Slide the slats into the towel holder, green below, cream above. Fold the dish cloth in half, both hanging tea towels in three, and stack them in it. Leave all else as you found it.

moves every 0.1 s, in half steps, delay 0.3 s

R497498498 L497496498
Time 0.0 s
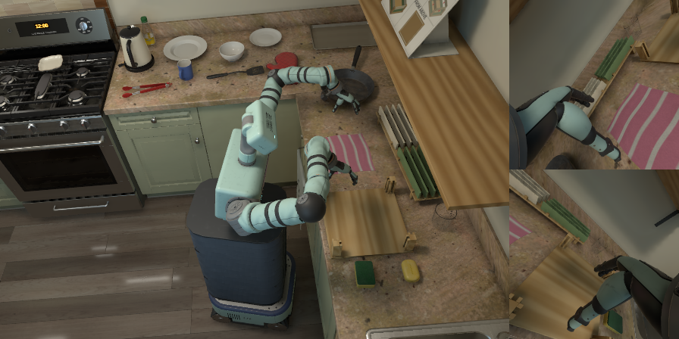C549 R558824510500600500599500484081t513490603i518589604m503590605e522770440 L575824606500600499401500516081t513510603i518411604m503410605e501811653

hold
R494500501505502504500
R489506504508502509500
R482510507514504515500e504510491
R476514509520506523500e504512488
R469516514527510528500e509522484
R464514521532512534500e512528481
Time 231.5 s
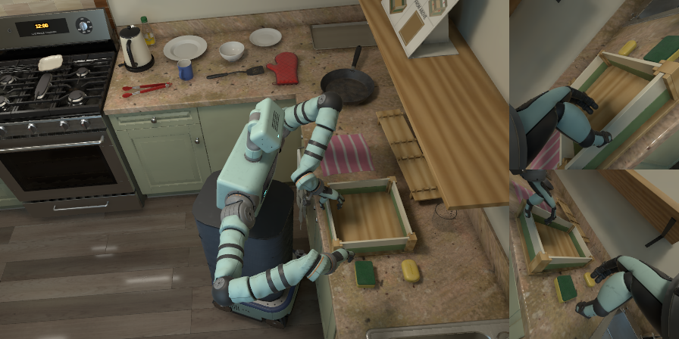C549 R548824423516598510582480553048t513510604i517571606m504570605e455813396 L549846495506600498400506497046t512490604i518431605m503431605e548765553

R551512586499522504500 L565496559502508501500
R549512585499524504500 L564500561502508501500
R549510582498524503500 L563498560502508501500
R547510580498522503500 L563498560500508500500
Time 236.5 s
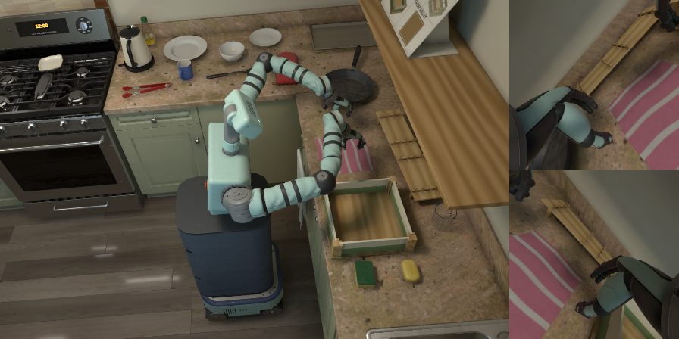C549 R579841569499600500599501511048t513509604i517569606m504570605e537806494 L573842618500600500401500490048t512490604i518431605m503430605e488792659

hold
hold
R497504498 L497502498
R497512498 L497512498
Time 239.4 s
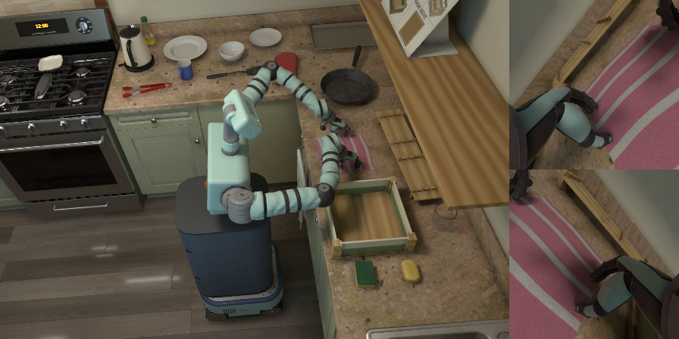C549 R578873569500600500600500510048t513509604i517569606m504570605e538824493 L573874618500600500401500490048t512490604i518431605m503430605e494804660

hold
hold
R497500498 L497498498
R497504498 L497500498
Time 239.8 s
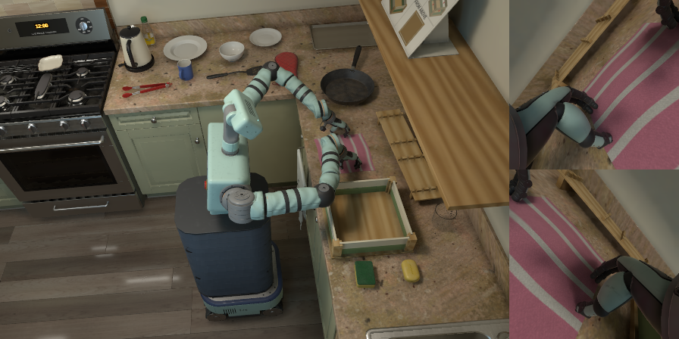C549 R578874569500600500600500510048t513509604i517569606m504570605e538825493 L573875619500600500401500490048t512490604i518431605m503430605e494805660

R497506498 L498502496
R498504496 L500502497
R500502497 L498502499
R498502499 L497502498
R498504499 Lm500500501
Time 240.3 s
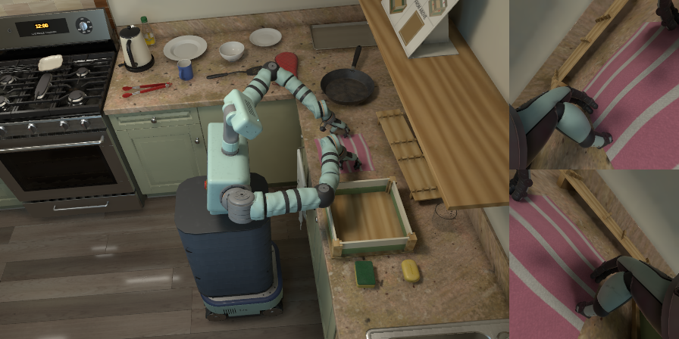C549 R578875569500600500600500510048t513509604i517569606m504570605e538825493 L573875618500600499401500490048t512490604i518431605m503430605e494805660

hold
L500504500t501501501
hold
Ri501501499
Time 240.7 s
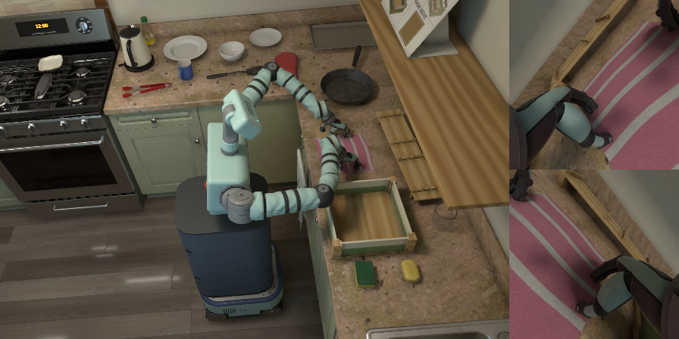C549 R578875569501600500600499510048t513509604i517569606m504570605e538826493 L573876618500600499401500490048t512490604i518430605m503430605e494806659

L498502499
R498502499i501501500m500500501 Lt501501500
Rt500499500 Lm501499501
R497502498
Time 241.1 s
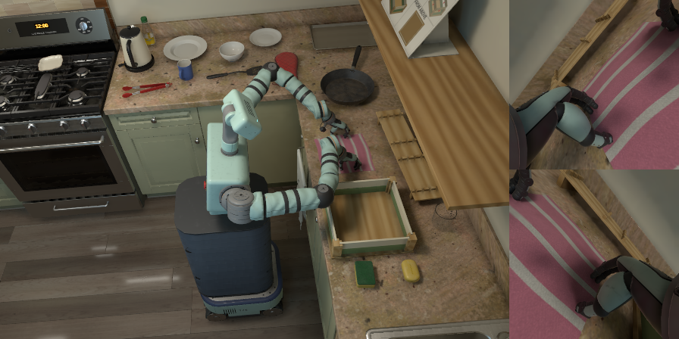C549 R578875569501600500600499510048t513509604i518569605m504570605e538826493 L573875618500600500401500490048t512491605i518430605m503431605e495806659

Ri499499500
Rt500500501
hold
Rm500501501 Lm500498500
Rm500499500 Lt500496500i500504500m500503500
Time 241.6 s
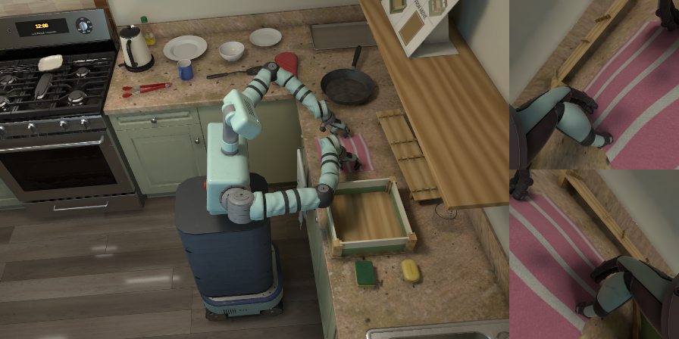C549 R578875569501600500600499510048t512509605i518570605m503569605e538826493 L573875618500600500401500490048t513491605i518430605m504431605e495806659

Rt501509499i500494500m500496500 Lt500492499i500506500
Rt501518497i500488499m500493499 Lt501482497i499512499m500507499
R498502499t502525494i500484497m500491498 Lt502474494i499516497m500510498
Rt502523494i500484497m500489498 Lt502478494i499515497m500511498
Rt501514496i500489498m500491499 Li500511498m500509499
Rt500502500i500496500 L496500499t500499501i500504500
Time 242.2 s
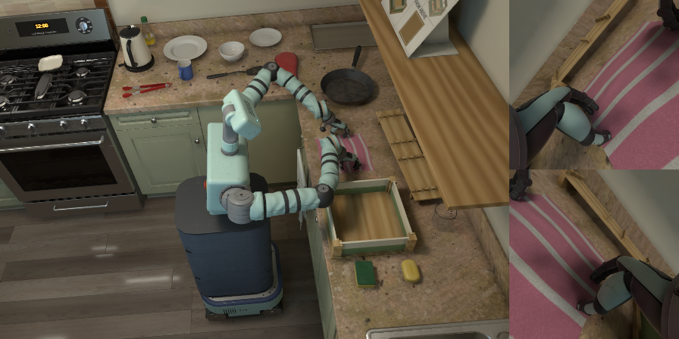C549 R578875569500600500600500510036t513516604i517564605m503566605e538826493 L573876618500600500401500490036t513484604i518437605m504434605e495806659

R498500496t499496503i500500501m500497501 Lt499505503i500499501m500502501
R498500496t499494503i500501501 L497500498t499506503
R497502498t499494502i500502501 L498502499t499506502i500498501
Ri500502501m500499501 L498504499t499505502i501497502m500500502
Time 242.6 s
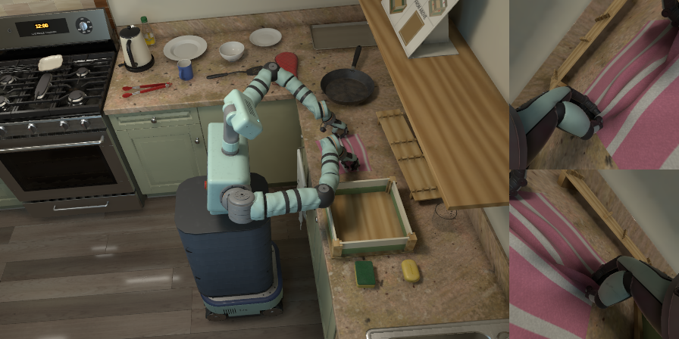C549 R578876569500600500600500510003t515536600i517549603m504555603e538826493 L573876618500600499401500490003t515464599i517451603m504446603e494806660

Rt499496501 Lt499505502
R500504497t499496501i500503501m500500501 L498504499502500501500
hold
Rt500496501i500503501m500501501 Li500497501
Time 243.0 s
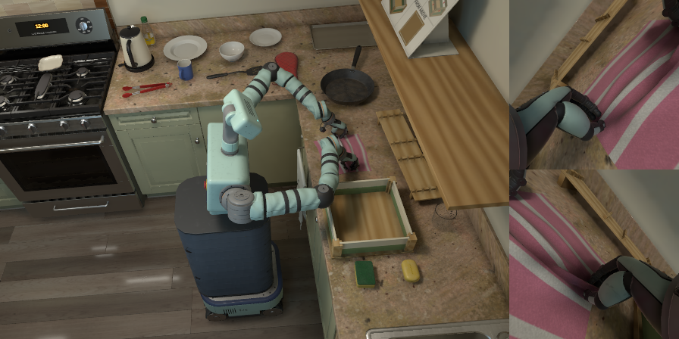C549 R578876569500600500600500510009t513530602i517550603m504553604e538826493 L573876618501600500401500490009t514470602i517451603m504447603e495806660

Rt500495501i500505501m500503501 Lt500504501i500495501m500498501
Rt500493502i500507502m500505502 Lt500506501i500493501m500496501
L498504499t500507501i500493501m500495501
Rt500493501i501506501m500505501 Lt499507501i500493501m499495501
Rt500494501i501506501m500504501 Lt499506501i500494501m499495501
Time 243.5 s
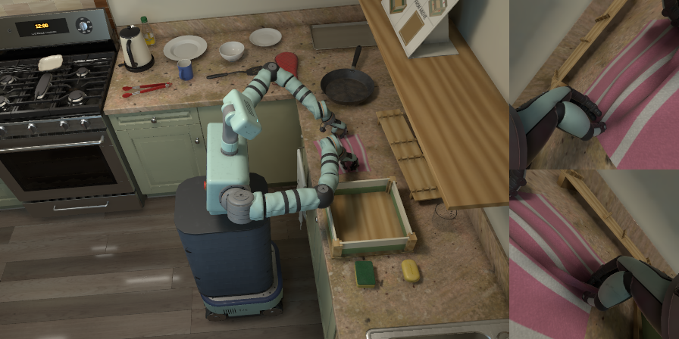C549 R578876569500600500600500510013t513527603i517552604m504553604e538826493 L573876618500600500401500490012t513473603i518449604m504447604e495806659

Rt500502500i501500500m500500501 Lt500498500i500500501m499500500
R498504499t501512497i500493498m500496499 Lt501488497i500507498m500504499
Rt502521493i499487496m500493498 L500504500t502479493i500512496m500507498
R498502499t502521492i499487496m500493498 Lt502479492i500513495m501507498
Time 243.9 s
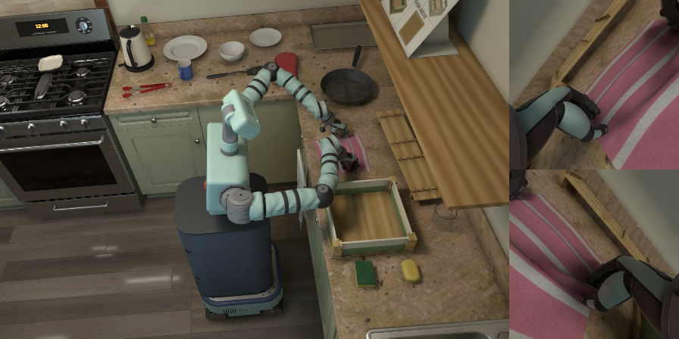C549 R578875569500600500600500510020t513523604i518555605m504557605e538826493 L573876618500600500401500490020t513477604i517444605m503444605e495806659

Li500508497m500505499
R497500498m500497500 Li500507498
Rt501512495i500491497m500497500 Li499508498m500503500
Ri500490497m500497499 L497502498t501488495i499509497
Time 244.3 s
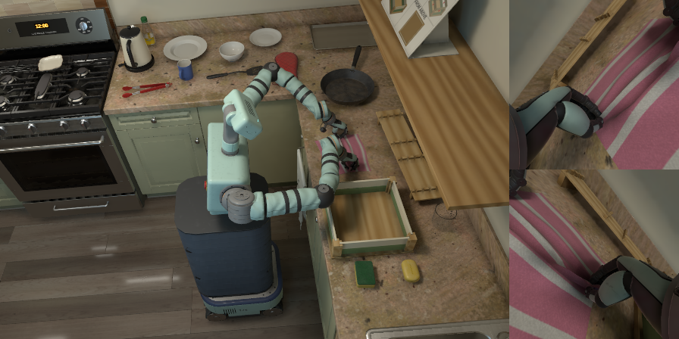C549 R578876569500600500600500510000t514536601i517547603m504550603e538826493 L574876618500600500401500490000t514464601i518452602m504450603e495806659

R500502497t502513495i499489496m500496499 Lt501488495i499510497m500503500
R498504499i499489496 L498504499t502487495i500511496
Rt502514494i499489496m500496499 Li500512496m500503499
Ri499488496 L498504499t502486494m500503499
Lm500504499
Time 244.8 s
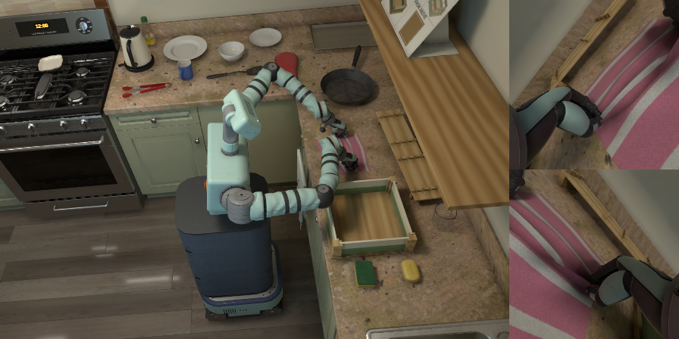C549 R578876569500600500600500510000t513537601i518547603m504547603e538826493 L573876618500600500401500490000t513462601i517452603m504453603e495806659

Rt502515493i499487495m500496499 Li499513495
Lt502486493
Lt502485493m501504498
Rt503516493
Rm500496498 Li498513495
Ri500487494 L500504497
R499502494i500486494 L500502497
R499498494t503516492m501495498 L498496499m500504498
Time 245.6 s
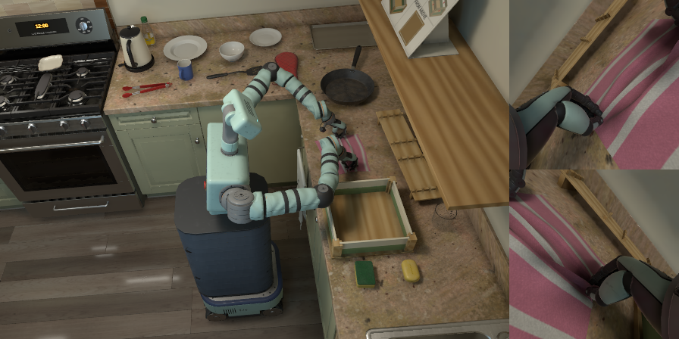C549 R578875569501600500600499510000t512537602i516547604m503546604e538826493 L573876619501600500401501490000t514462602i519453604m504455603e495806659

R500490497 L498488499t502484492i498513494
R500480497 L498480496i498514494
R497470498i502486494 L497470498
R495462496 L497464498500502500500
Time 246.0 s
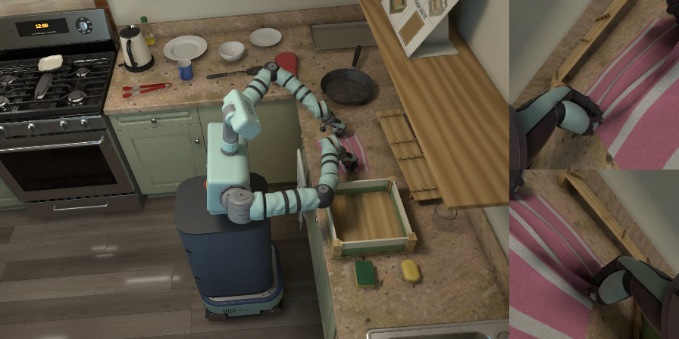C549 R578875569500600500600500510000t512537602i515547604m504546604e538826493 L573875619500600500401500490000t514462602i519453605m504455603e495806659

R497458498 L497458498
R498454496 L497454498
R498450493 L496450495
R495446494 L496444492
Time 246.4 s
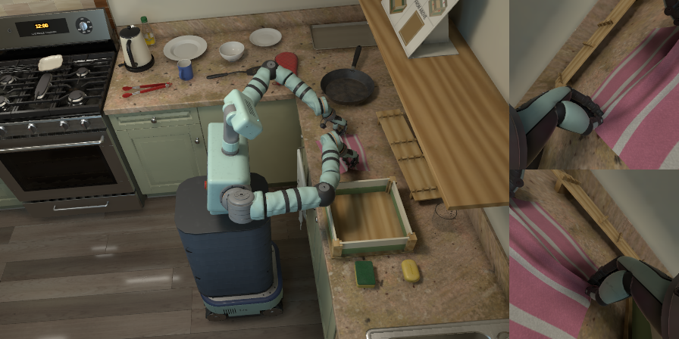C549 R578869569500600500600500510000t513537602i518547604m504546604e539823492 L573869618500600500400500491000t514461602i520453605m504455603e493803660

R492444491 L493442492
R490442490 L492442491
R488442489502502501500 L490444490500502500500
R488444489 L491444488
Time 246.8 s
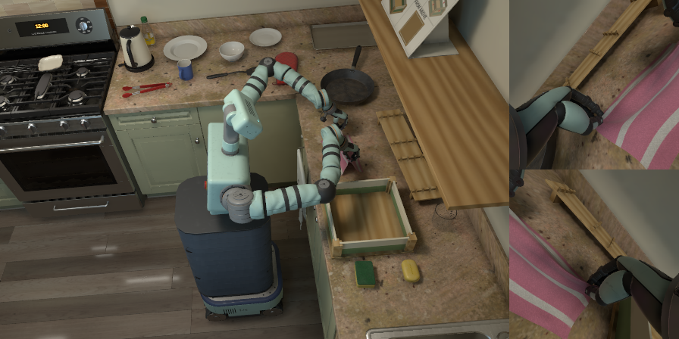C549 R578858568500600500600500510000t513537602i518546604m504546604e539817492 L573858618500600500400500491000t514461602i520453605m504455603e491799660

R490446487 L491446488
R490450487 L490448490
R488454489 L490452490502502501500
R490458490498502499500 L493458490
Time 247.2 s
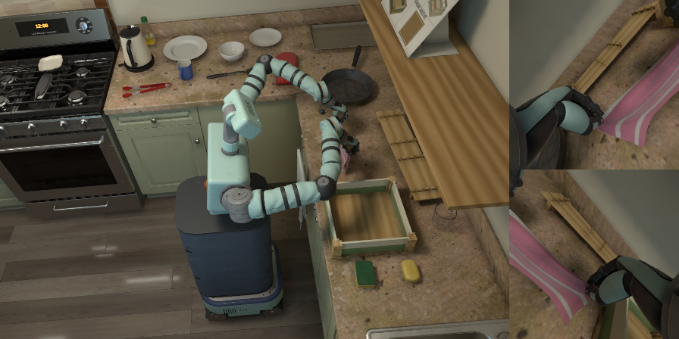C549 R576847566500600501600500509000t513537602i518546604m504546604e538810490 L571847616500600500400500492000t514461602i520453605m504455603e489795660

R492466491 L493466492e500484493
R493472492 L495470494
R495476494 L495474494
R496480495 L496482495
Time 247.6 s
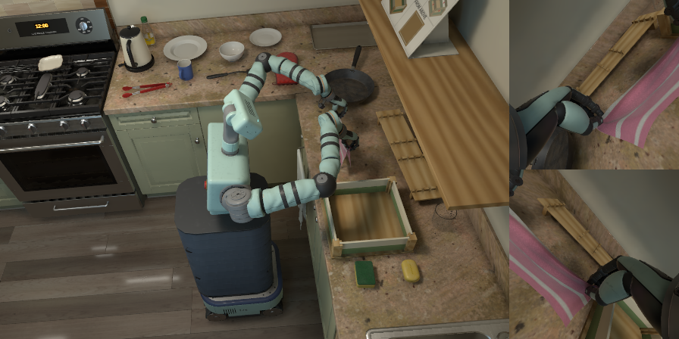C549 R574837564500600500600500508000t513537602i518546604m504546604e538803488 L570837614500600500400500492000t514461602i520453605m504455603e488792659

R496488495 L497488498
L497492498
hold
hold
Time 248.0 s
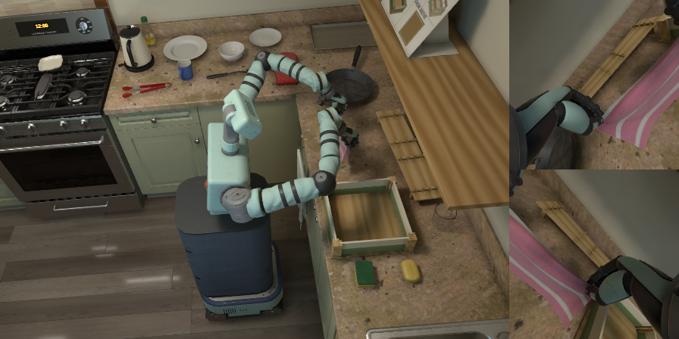C549 R573832563500600500600500508000t513537602i518546604m504546604e537800488 L569833613499600500400499492000t514461602i520453605m504455603e487790658

hold
R497496498
hold
hold
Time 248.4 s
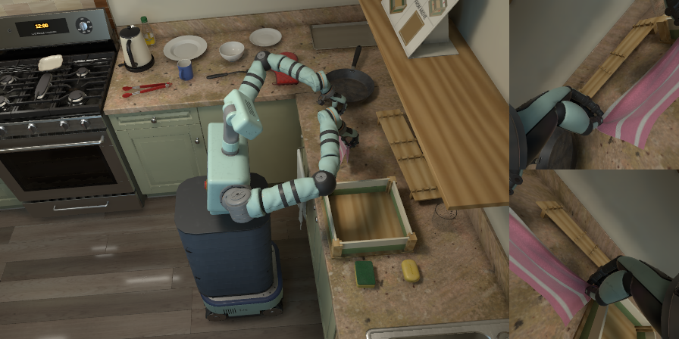C549 R573832563500600500600500508000t513537602i518546604m504546604e537800488 L569832613499600500400499492000t514461602i520453605m504455603e487790658

hold
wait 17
R495494494502500501500 L496494492
R492490487 L494490488
R490486480499502502500 L492484481499502502500
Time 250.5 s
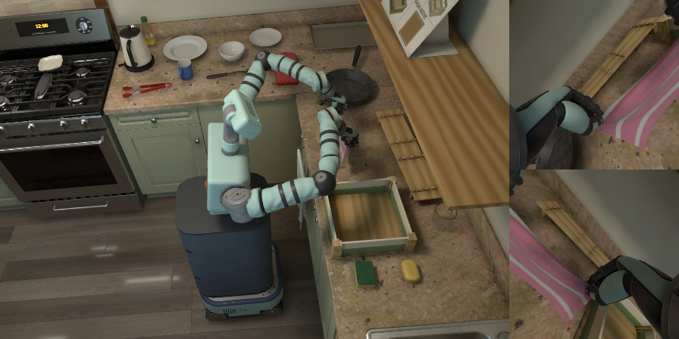C549 R573832563500600500600500508000t513537602i518546604m504546604e537800488 L569832613499600500400499492000t514461602i520453605m504455603e487790658

R488480476499502502500 L488480476
R484476471500500503500 L484476471500500503500
R481472466499500504500 L484472465499500504500
R478470459499502504500 L482470457499502504500
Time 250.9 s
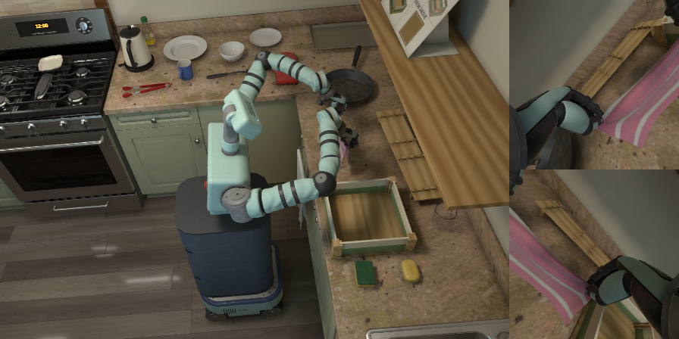C549 R572830560499600500600501507000t513537602i518546604m504546604e537799486 L568830611499600500400499493000t514461602i520453605m504455603e488789658

R478470453501502506500 L479470452499502504500m500505498
R475472444500502507500 L475472444499502504500
R473476437498502506500 L473476437499500504500
R472484434499500504500 L473484432501500506500
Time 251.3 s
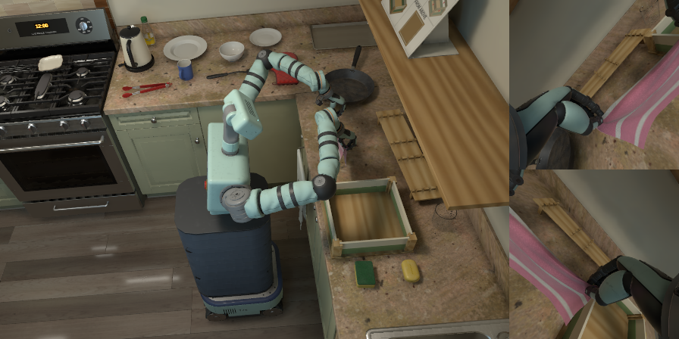C549 R568825553496600500600504507000t513537602i518546604m504546604e536794479 L565825603496600499400496494000t514461602i520453605m504455603e489786655

R472490431501500506500 L475492431t502484492
R473496430500500507500 L475496431499500504500
R475498431498500506500e483506437 L472496431499500504500
R473496432e480508437 L473498432499502504500
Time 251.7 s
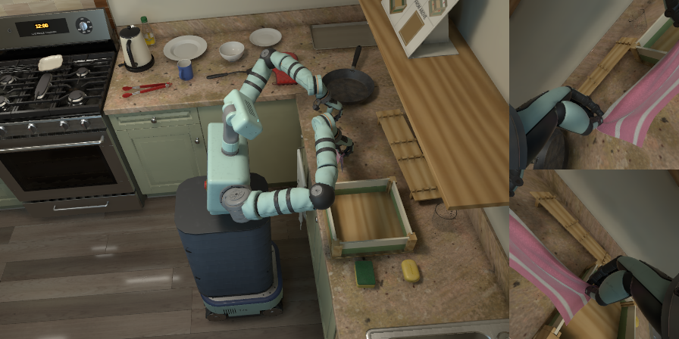C549 R563821541493600500600507506000t513537602i518546604m504546604e533790466 L560821591493600499400493494000t514461602i520454605m504455603e494781649

R472496431499500504500e476506442 L473498432
R472498431498500506500 L472496431499500504500
R473498432498500506500 L472498431
R473498432 L473498432498500503500
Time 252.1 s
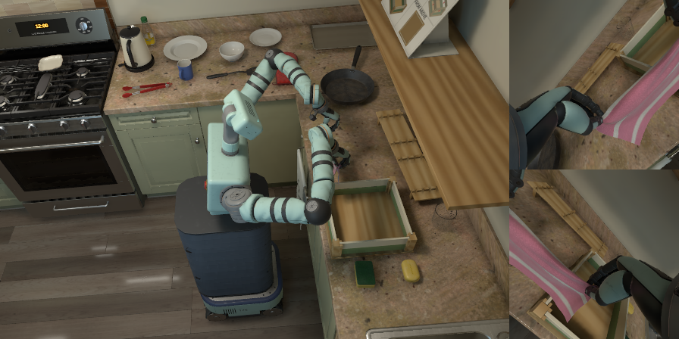C549 R557821526490600500599510506000t513537602i518546604m504546604e528790451 L554821576490599499401490494000t514461602i520453605m504455603e499775641

R473498432499502504500 L474498435499500504500
R473498432498500506500 L474498435499500504500
R475498434498500506500 L472496434
R474496435499500504500 L472498434498500503500
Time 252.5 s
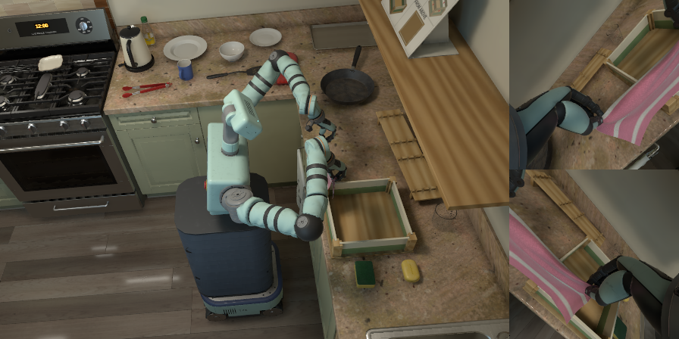C549 R551821509487599500599513506000t513537602i518546604m504546604e520791437 L548821559487599499401487494000t514461602i520453605m504455603e504770630

R472496434499500504500 L474498435499500504500
R472498434499500504500 L474498435499500504500
R474498435499500504500 L474498435
R477504435499500504500 L475506436499500502500
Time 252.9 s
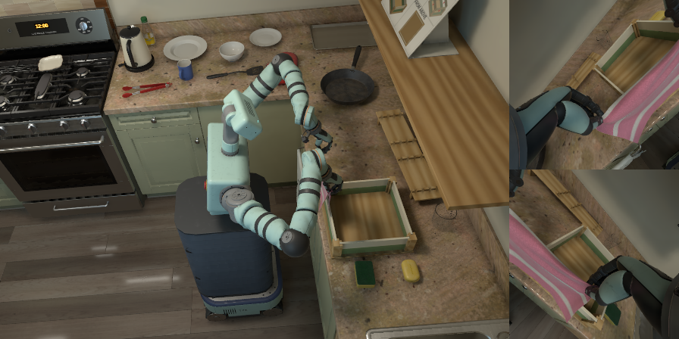C549 R546821495484599500599516506000t513537602i518546604m504546604e509792425 L543821546484599499401484494000t514461602i520453605m504455603e507766617

R480512437499500504500 L479514439498500503500
R490528447 L490530447
R502544457 L501544458
R523548472 L522548474
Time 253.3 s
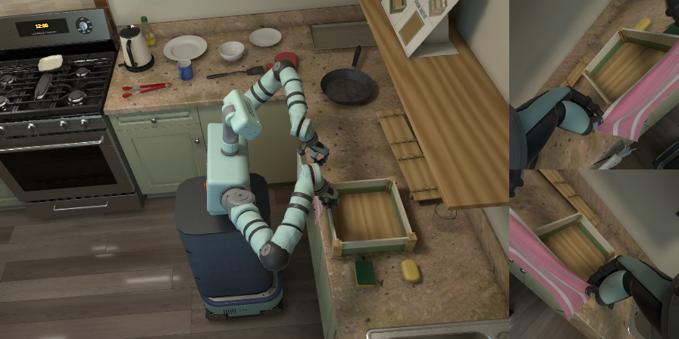C549 R540823478481598500598519506000t513537602i518546604m504546604e493794414 L537823529481598499402481494000t514461602i520453605m504455603e508763603

R541544486 L542546487500500500500
R555536497 L557538498
R560528503 L562528504
R558522506 L560522507
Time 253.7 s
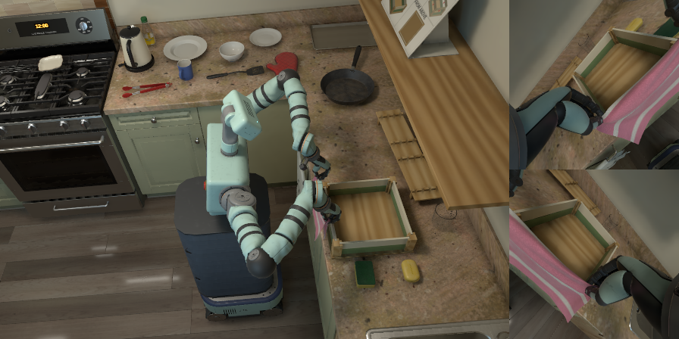C549 R541831470480598500598520506000t513537602i518546604m504546604e483795410 L538831520480598499402480494000t514461602i520453605m504455603e512767593

R552518507 L554518508
R545516506 L545516506
R541512506 L540514507
R534510505 L532512507
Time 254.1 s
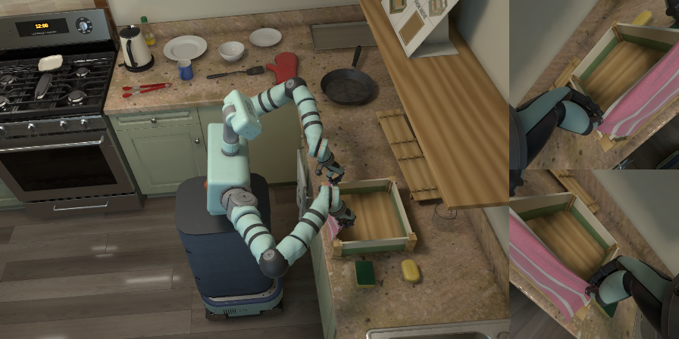C549 R555839469479598499598521506000t513537602i518546604m504546604e492800412 L552839520480598499402480494000t514461602i520453605m504455603e518775590

R526508505 L526508505
R519504504 L519506504
R512502504 L512502504
L505498504
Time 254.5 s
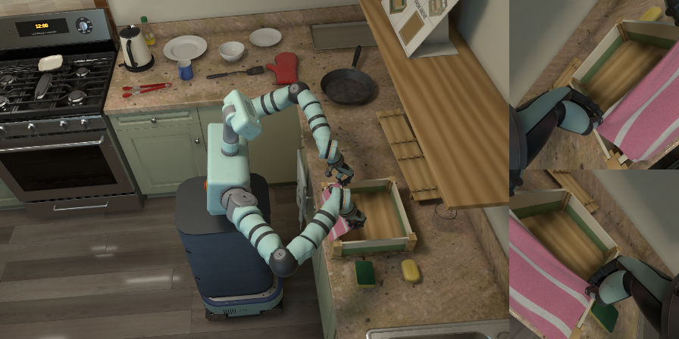C549 R565843470479598499598521506000t513537602i518546604m504546604e500803414 L562843521480598499402480494000t514461602i520454605m504455603e522781590

L499498502
hold
hold
R499496502
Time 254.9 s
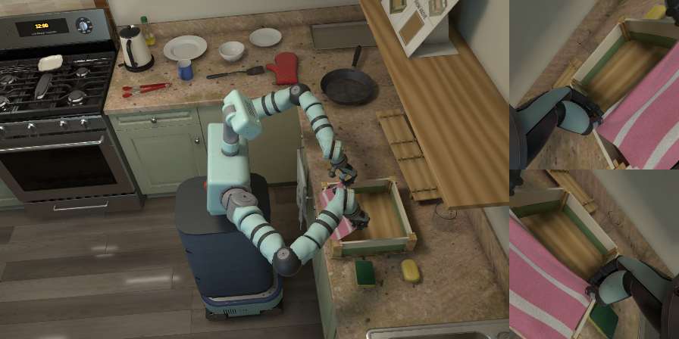C549 R568844470480598499598520506000t513537602i518546604m504546604e502805416 L565844521480598499402480494000t514461602i520454605m504455603e523783589

hold
L499496504
L498496506
hold
hold
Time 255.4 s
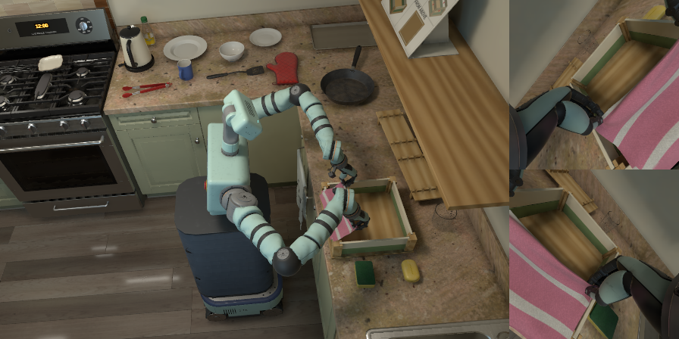C549 R568844470480598499598520506000t513537602i518546604m504546604e502805416 L565844521480598499402480494000t514461602i520454605m504455603e523783589

hold
R499498502 L498498503
R502502501 L502502504
R505504504 L505506504
R510508503 L509510504
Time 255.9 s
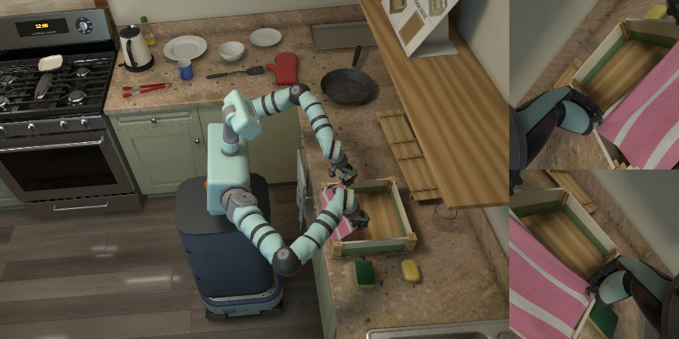C549 R568844470480598499598520506000t513537602i518546604m504546604e502805416 L565844521481598499402480494000t514461602i520454605m504455603e523783590

R515514504 L516512505
R521518506 L521518506
R524522505 L524524505
R526524505 L526524505
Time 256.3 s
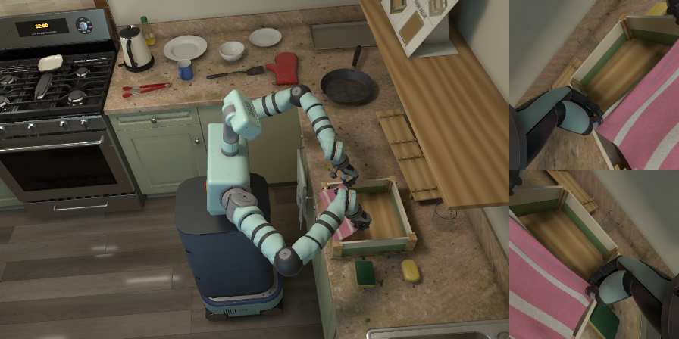C549 R570846471480598500598520506000t513537602i518546604m504546604e503806416 L567846521480598499402480494000t514461602i520454605m504455603e524784590

R528526506498502499500 L528526506
R528526506 L528526506500502500500
R529524504 L528526506
R530524503 L529524504
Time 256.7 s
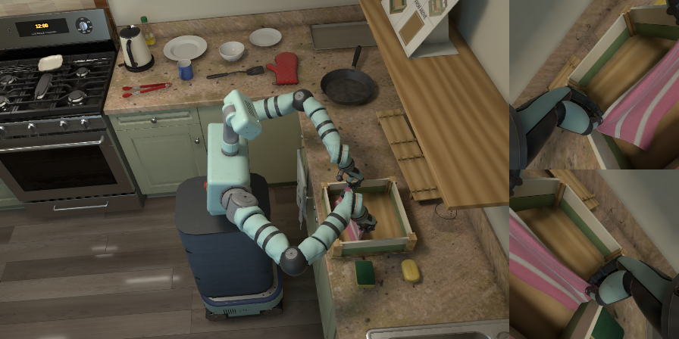C549 R576852471480598499598520506000t513537602i518546604m504546604e508809418 L573852522480598499402480494000t514461602i520454605m504455603e526790589

R529524504 L529524504
R529524504t502516492 L529524504
R532522504 L531522506
R532522504 L532524504
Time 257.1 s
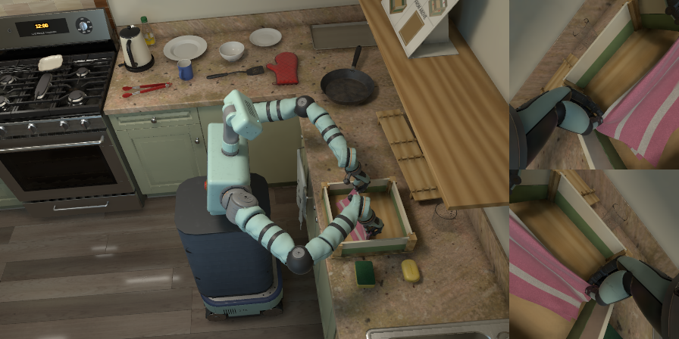C549 R583858472480598499598520505000t513537602i518546604m504546604e513814421 L579858523480598499402480495000t514461602i520454605m504455603e528796587

R530522503 L532522504
R530520503 L529520504
R530516503 L528518503
R526512502 L526512502
